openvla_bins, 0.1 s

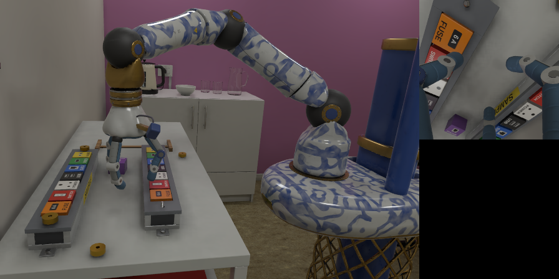R -164 75 665, -3 96 29, -97 4 -24, 82, tips 0 -43 147, 28 16 147, -63 37 147. Base. Camera 1214, 6 -96 -28

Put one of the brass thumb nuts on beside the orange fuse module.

125 133 109 127 126 128 130 128 131 128 126 127 128 128 128 128 128 128 128
